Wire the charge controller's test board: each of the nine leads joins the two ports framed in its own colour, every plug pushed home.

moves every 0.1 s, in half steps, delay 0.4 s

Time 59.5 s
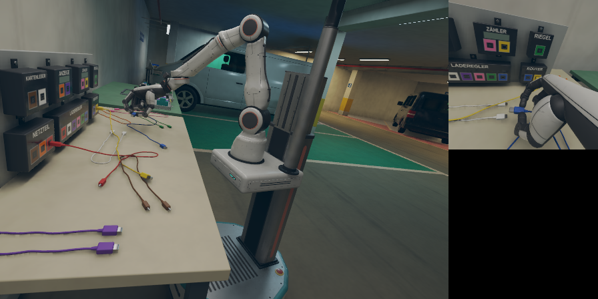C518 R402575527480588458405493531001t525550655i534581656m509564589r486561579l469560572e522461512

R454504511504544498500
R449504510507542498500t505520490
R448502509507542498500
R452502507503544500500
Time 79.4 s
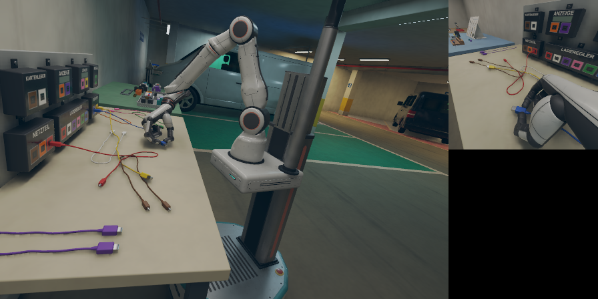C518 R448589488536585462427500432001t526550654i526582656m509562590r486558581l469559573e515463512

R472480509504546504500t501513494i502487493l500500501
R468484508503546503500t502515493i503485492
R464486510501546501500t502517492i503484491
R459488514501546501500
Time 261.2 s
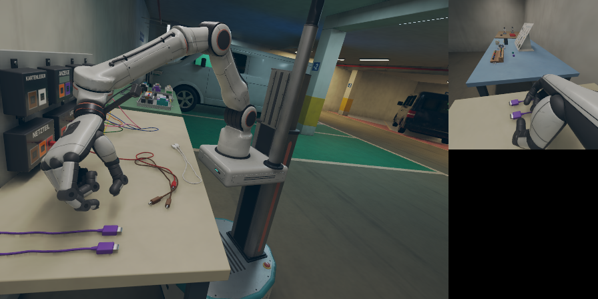C518 R452580356551585488477500403022t523536654i524597656m509562605r486557594l470556585e485481466

hold
hold
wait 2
R500496503
hold
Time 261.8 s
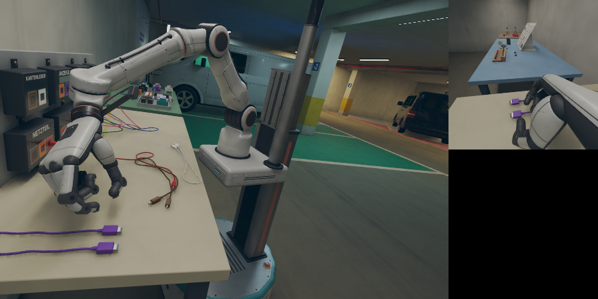C518 R452581356552585488478500402022t523536654i524597656m509562605r486557594l470556585e484483465

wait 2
R518522492500502500500
R533546482
R533550482
R518534490
R507522498
R503514503
R500504508
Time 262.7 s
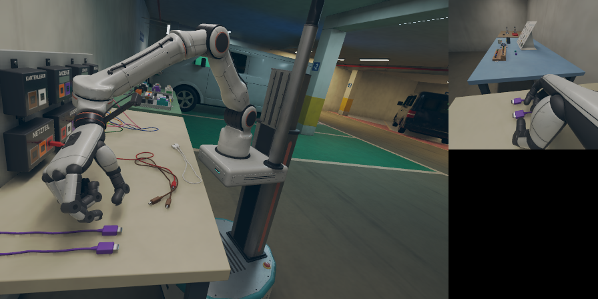C518 R455586354552585488478500402022t523536654i524597656m509562605r486557594l470556585e485484463

R498498514
R495496517
R495498517
R496498519
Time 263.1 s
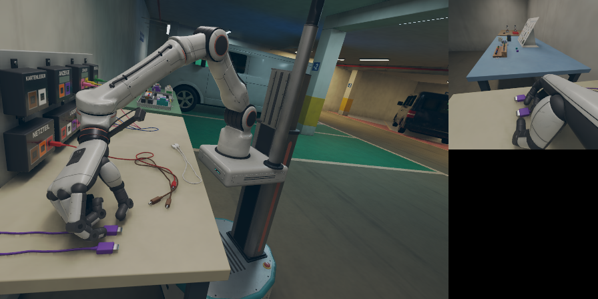C518 R457592352552585488478500403022t523536654i524597656m509562605r486557594l470556585e484486461

R498498517
R496502510
R497508503
R499514501
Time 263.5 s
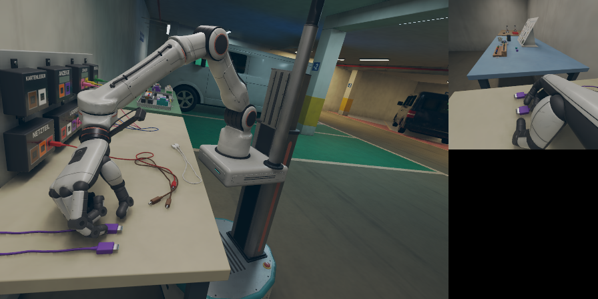C518 R457592355551585488477500403022t523536654i524597656m509562605r486557594l470556585e484485462

R500514503
R500508503
hold
Rt500507501i500496501
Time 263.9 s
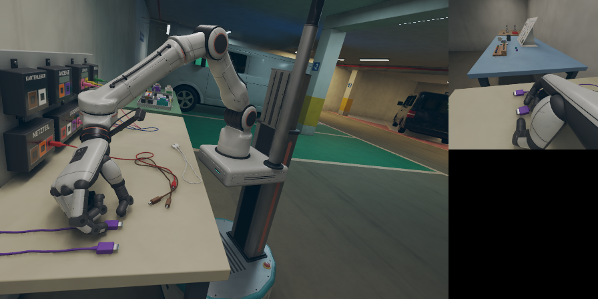C518 R456594357551585488478500403022t523536654i524597656m509562605r486557594l470556585e483485463

hold
hold
Ri500496501
Ri500496501
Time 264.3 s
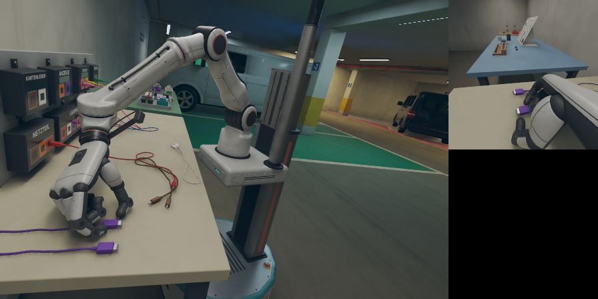C518 R455594357551585488478500403022t525536654i524596655m509562605r486557594l470556585e483486462

Ri500496501
Rt498498499i500500501
Rt499506497i501493497m500500498r500500498l500500498
Rt500514494i502486494m500499495r500500496l500500496
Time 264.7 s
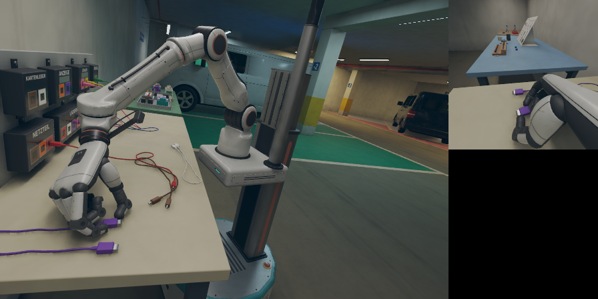C518 R455594357551585488477500403014t526542655i524592656m509562605r486557594l470556585e483486462

Rt501519493i503482492r500500496l501500496
Rt501517494m500500495r500500496l501501496
Ri503485494m500500495r500500496l501501496
Rr500500496
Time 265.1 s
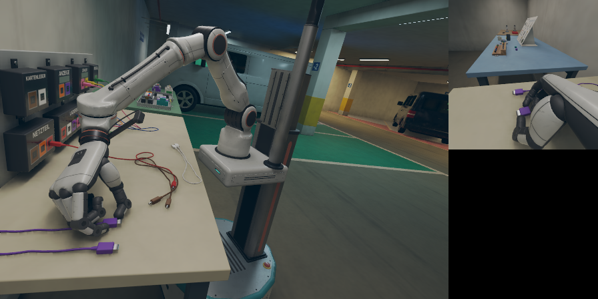C518 R455594357551585488477500403012t525542654i525589656m509561605r486557594l470556584e483486462

Rt501516494i503484493m500500496r500501496l500501497
Rt500517493i502483492m500500496r500501496l500501497
hold
Ri503483492m500501496r499501496l500501497
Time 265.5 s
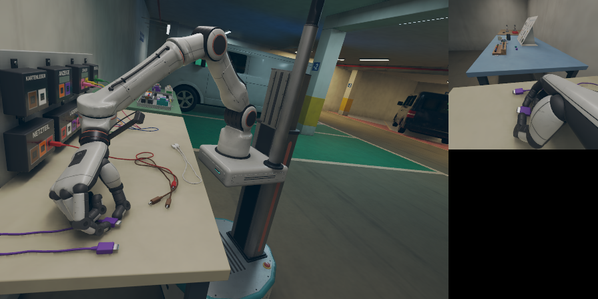C518 R455595357551585488477500403004t526548653i526585655m509561597r486557587l470557578e483486462

hold
hold
Rt501517493m500502498r500502498l500501499
hold
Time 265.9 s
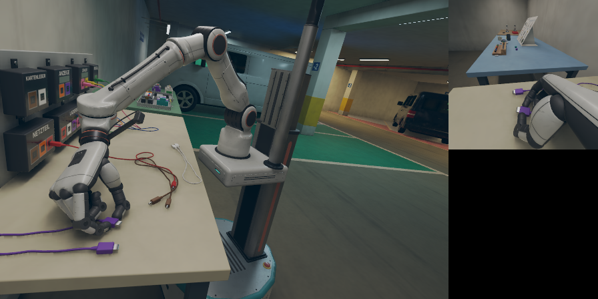C518 R455595357551585488477500403003t526548653i525585655m509561593r486558583l470558575e483486462

hold
hold
R502494504
R500482503
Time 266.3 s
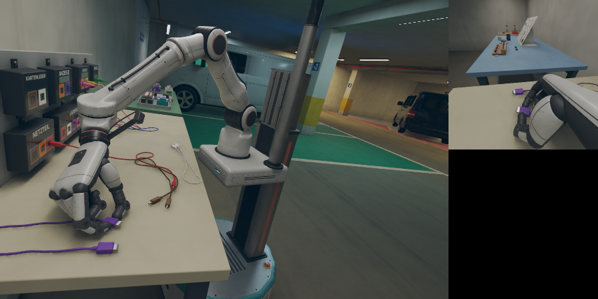C518 R455595357551585488477500403004t526548653i525585655m509563590r486559580l469559573e483486462

R500468503t501516493i503484492r499502499
R502460507t500511496i502488495m500501499l500500499
R513464521499494501500t499507498i501492497r499502498
R527476536499490501500t500508497i502491496r500501499
R524498533500490500500t500507497i501492497
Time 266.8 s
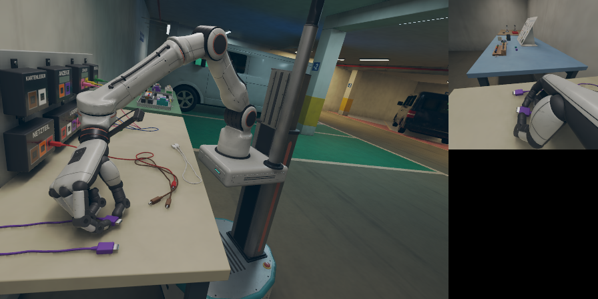C518 R455591357551585488478500403005t526548654i525585656m509564589r486560579l469560572e484484463

R515516522501492499500
R506528511t501509496i502490495m500499501r500500501
R502526504500498497500t501507497i502492496
R500520503
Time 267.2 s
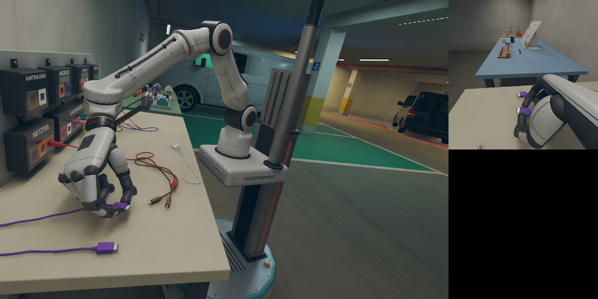C518 R459586362551585490482499402006t525548654i525585656m509565588r485562578l468560571e486481467

R500514503
R500512503l501500501
R500510503
R500506503
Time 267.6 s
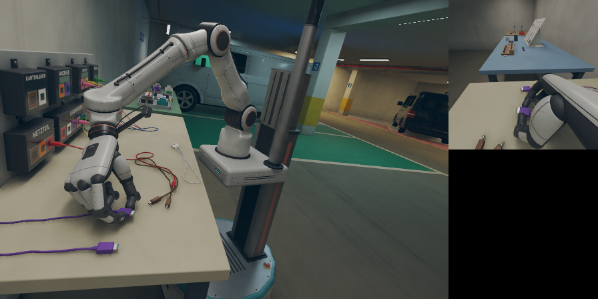C518 R460593364553585492485500401005t525548654i526585656m509564589r486562579l468560572e484483465

Rt500510497i501490496
R501500501t500512496i501489495
R503496503t500509496i501491496
R503494503t500503499i501497499
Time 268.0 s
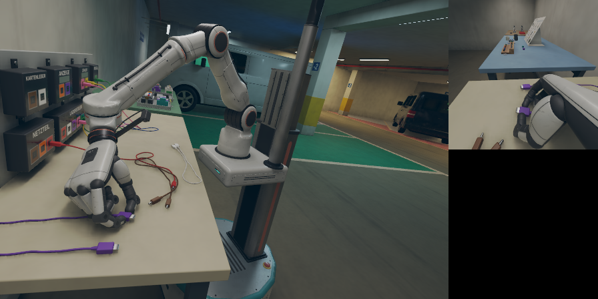C518 R460595364553585492485500401005t526547654i526584656m509564589r486562580l469560572e484483465

Rt501499500i501500500
R500496503t500498500i500501500
Rt500498499i500502499
Rt500498499i500502499
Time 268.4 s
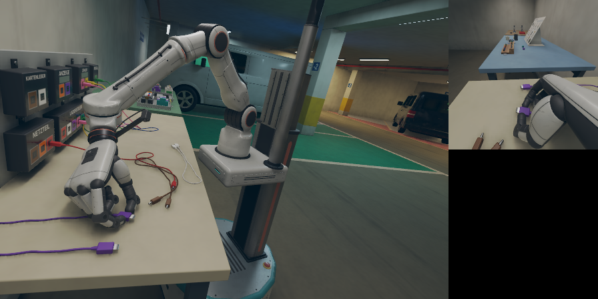C518 R460594364552585492485500401005t526547654i525584656m509564589r486562580l469560572e484483465

Ri500502500
hold
R499498501t499500501i499502501m500498507r500497504l501497504
R490496502m500499508r500498504l500498504
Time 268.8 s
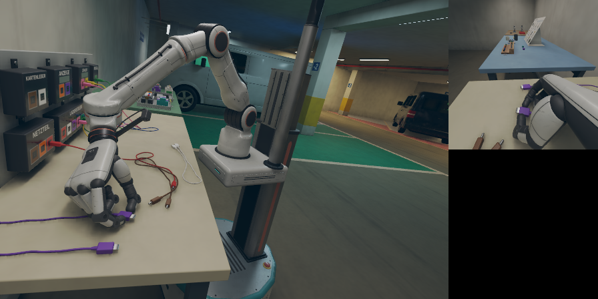C518 R460594364553585492485500401009t526545654i526587656m509564589r486562580l469560572e484483465

R483496503t498500501m499501510r500499507l501497508
R487496505m499500509r500499504l501499504
Ri500501500m500499507r500496506
Rm500500503r500497505l501500502
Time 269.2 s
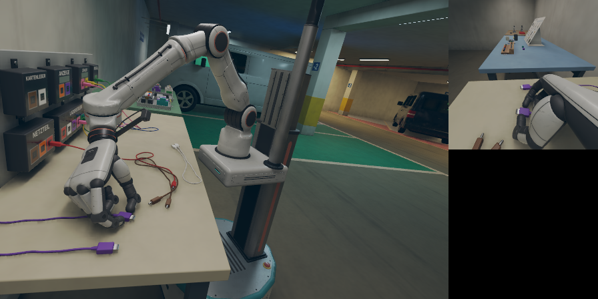C518 R459594364553585492485500401010t526544654i525589656m509562595r486559583l469557575e483483465

Rm500500503r500498505l500501504
Rl500500502
R500502503r500501502l500500503
R500506503t500503500i500497500r500501502l501499502
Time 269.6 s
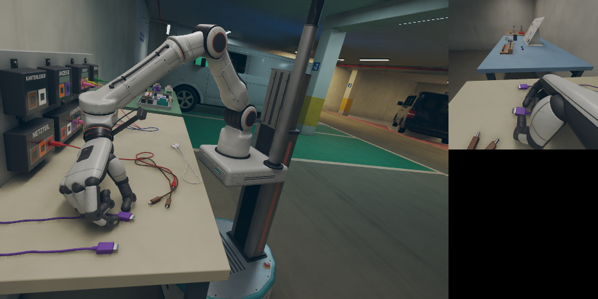C518 R457594364553585492485500401011t524544654i525590657m509562603r486556590l469556580e483484465

R500506503t500505500i500495500
hold
Ri500495500
Rt499501499i500497499m500500499r500500499
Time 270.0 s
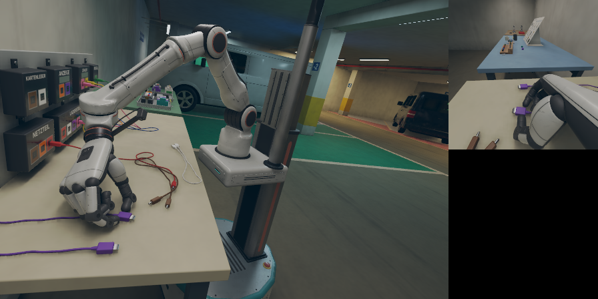C518 R457594364553585492485500401011t525544654i525590656m509562605r486557593l469556584e483484465

Rt500508496i502491496m500500496r500500496l500500497
Rt501515493i503485492m500500495l501500496
Rt501517493i503484492m500500495r500500496l501501496
Rt501518493i503483492m500500495r500500496l501501496
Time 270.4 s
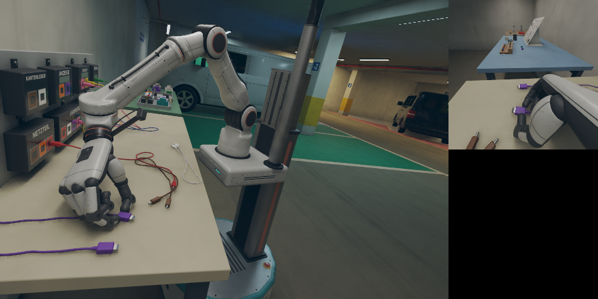C518 R457594364552585492485500401006t525547654i525586656m509562605r486557594l470556584e482484465

Rm500500496r500500496
Rt501518492m500500496r500501496l501501497
Ri503482491m500500496r500501496l500501497
hold
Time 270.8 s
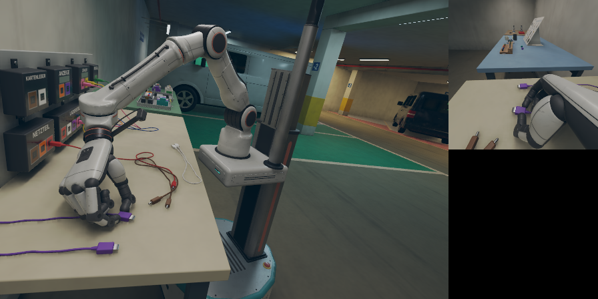C518 R457594364552585492485500401004t526548653i526585656m509562600r486557590l470556580e482484465

R503502503m500500496r499501496l500501497
R503492503
R500482503t501519492m500501497r500501497l500501497
R500468503t500517493i502483492m500502498r500502498l500501498
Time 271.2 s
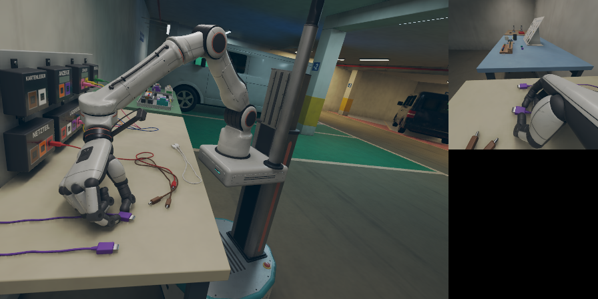C518 R457594364552585492485500401004t526548654i526585656m509562594r486558585l470558576e482484465

R499458504500504500500t500513495i501487494m500501497r500502498l500501498
R495452514500518500500t500508497i501491496m500501497r499502498
R491454527500536497500t501509496i502490495m500501499r499502498
R484460540500544494500t500509496
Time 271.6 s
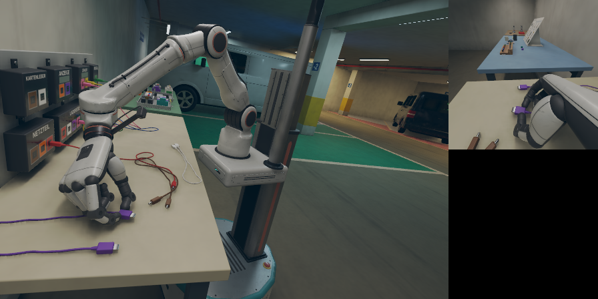C518 R457592364553585492485500401004t526548654i526585656m509563590r486558581l469559573e483484465

R480470547501544496500t501511495i502489494m500500501r500501500
R476478552501544496500t500513494i502487493
R478482556501544496500t501515493i503485492
R475486559503542494500t501517492i503483491
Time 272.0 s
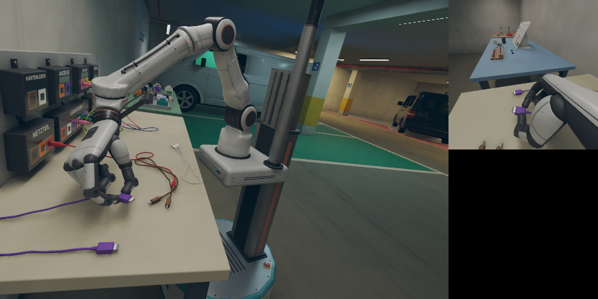C518 R455583367551584482466500406005t525548654i526585657m509564588r485561579l469560572e488476472

R472486562503544497500t502519491i504482490
R471488563503544497500
R471490566503544497500
R470492567503544500500
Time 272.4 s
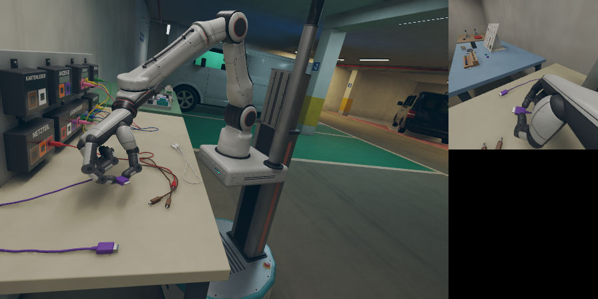C518 R450578378546582465436503423005t525548654i526585657m509564588r486561579l469560572e498467484

R468494569503544500500
R467494570503542500500
R464496573504544501500
R461496576504544504500
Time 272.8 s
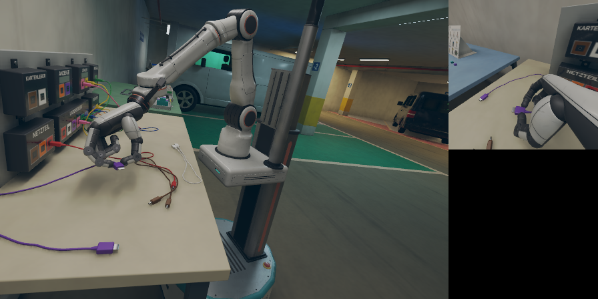C518 R442576391534581452414506449004t526549654i528585657m509564589r486561579l469560572e507462494

R459498579507544507500
R457502581507542507500
R457504581509542505500
R456504576507544504500
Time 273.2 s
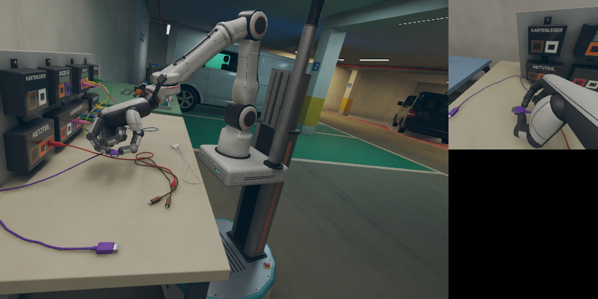C518 R432574409513582444401506485004t526549654i528585657m509564589r486561579l469560572e519459505

R458502571506544503500
R458502568503546503500
R458504565501546501500
R458504562501546499500
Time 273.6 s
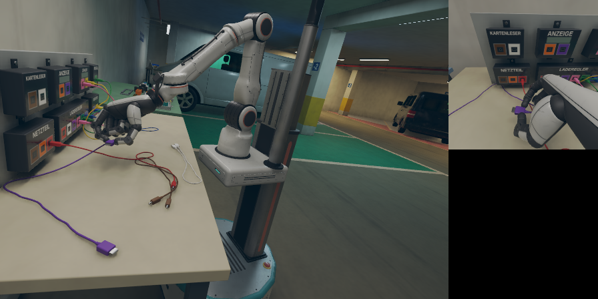C518 R422575427492585447402502518004t526549654i528585657m509564589r486561579l469560572e524458509

R455502562501546499500
R457504558503544500500
R456504555503546500500
R455504551501546501500
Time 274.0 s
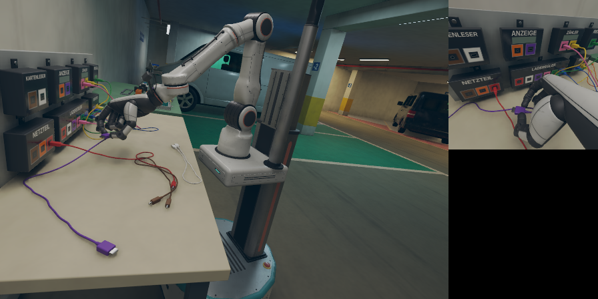C518 R412575442475585454414502551004t526549654i528585657m509564589r486561579l469560572e523458508

R452506548501546501500
R452508545501546501500
R452508540501546501500
R449510531501546501500
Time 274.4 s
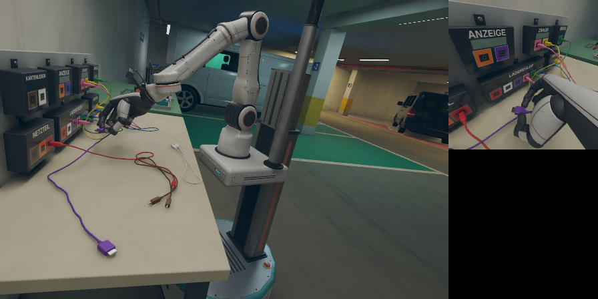C518 R402576455462586465436502577004t526549654i528585657m509564589r486561579l469560572e516459503

R448510523501542501500
R456510511500534503500
R469508504500522503500
R483504501500512503500
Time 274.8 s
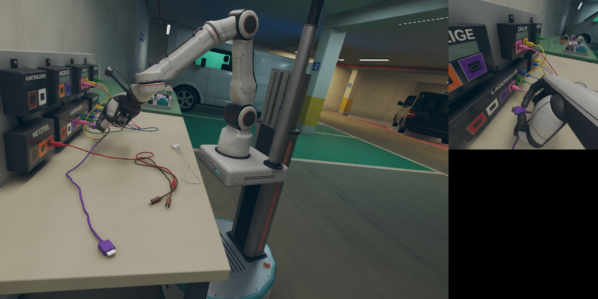C518 R391578465452586481466502594004t526549654i528585657m509564589r486561579l469560572e504462495

R492500500499506501500
R497498500t503517492i501483491
Rt502512495i500487494m500500499r500501499
R501498501501500501500t501508496i499492496
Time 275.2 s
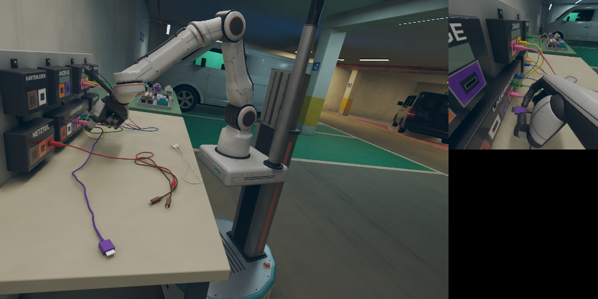C518 R384580467449585490483502599004t526549654i528585657m509564589r486561579l469560572e496466490

hold
R501500501500500500500m500500501
Rr499500500
hold
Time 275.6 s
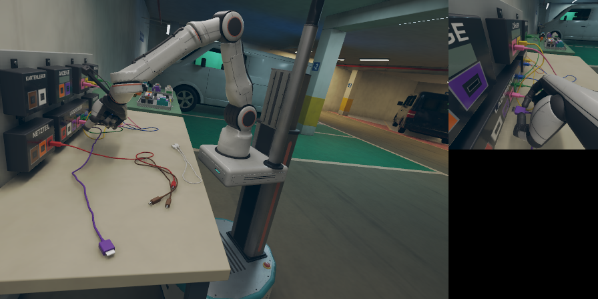C518 R383580467448585490485502599005t527548655i526585656m509564588r486562579l469560572e495467489

hold
R496496499501502499500
R491496497503502497500
R490498496504504496500
R487498496
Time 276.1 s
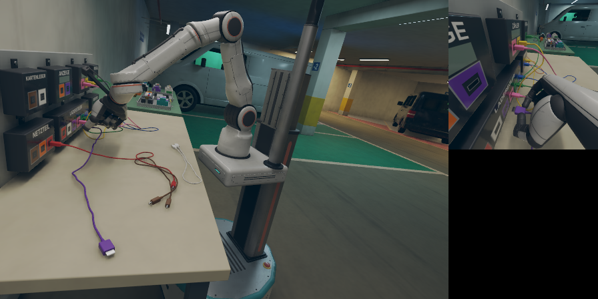C518 R383580467448585491485501599005t526548654i525585656m509564589r485562579l469560571e494467488

R489498498503502500500
R490498499
R491498497
R492498500
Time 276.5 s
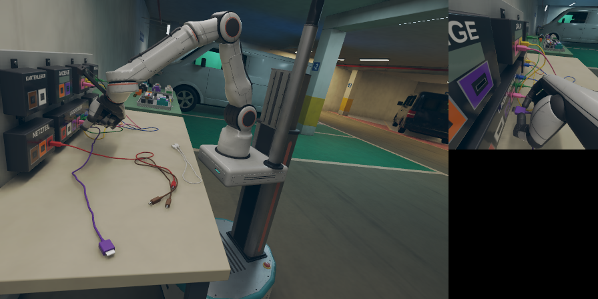C518 R381580466450586494487500599005t526548654i525585656m509564589r485562579l469560572e491469486

R494498500
R496498502
Rt501510496i502490496
Rt501512495i502488495
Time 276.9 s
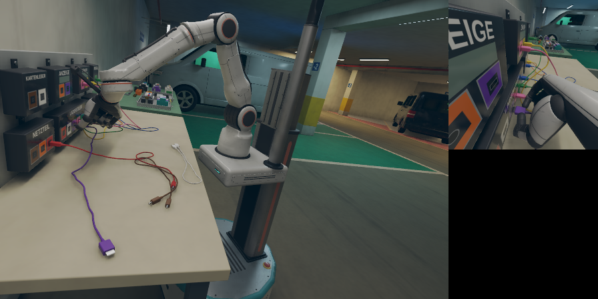C518 R379580466450586495488499599005t526548654i525585656m509564589r485562579l469560572e490470485

Rt501514494i502486494
Rt501516493i503485493
Rt502518492i504483491
Rt502519491i504482490
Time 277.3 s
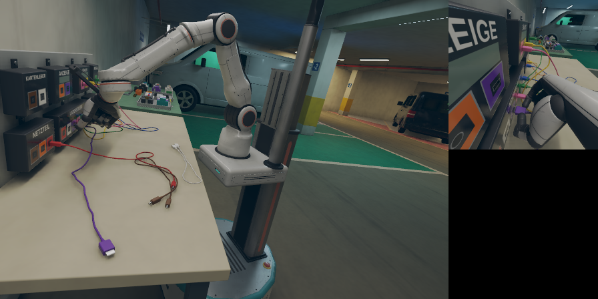C518 R378580466450586495488499599005t526548654i525585656m509564589r485562579l469560572e489470485

hold
hold
hold
R497498500
hold
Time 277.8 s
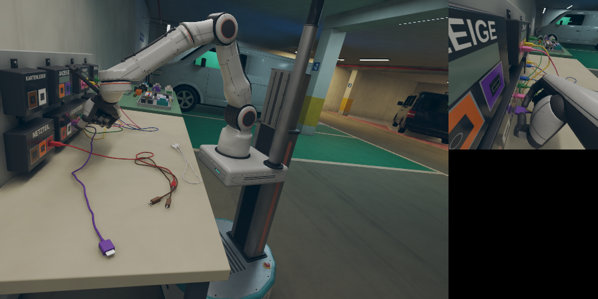C518 R378580466450586495488499599005t526549654i527585656m509564589r485562579l469560572e490470485

R497498500499498499500t503527486i503474485m500500501r500500501l501500501
R496498499t504530483i504471482
R494500497t504531482i504470481
R490500496t505531482i505470481r500500499
R487500496m500500499
R487502496499500501500
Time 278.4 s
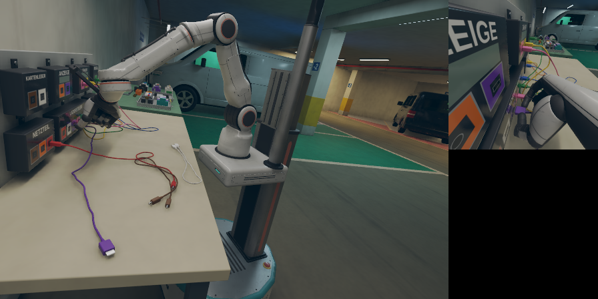C518 R378580466450586495488499599004t525549654i527585657m509564589r485561580l469560572e489470485

R487502496
R483502495499500499500
R484502496499500499500
R486502498
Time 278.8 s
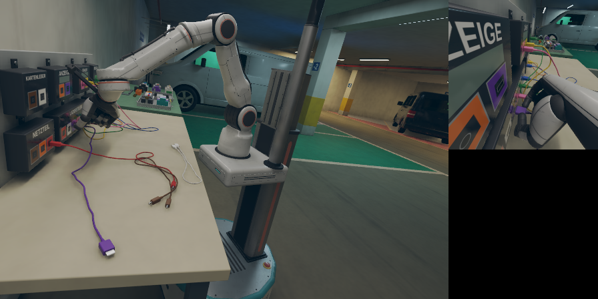C518 R378580465450586495488499599005t525549654i525585656m509564589r486561579l469560572e489470485

hold
hold
hold
R494500500
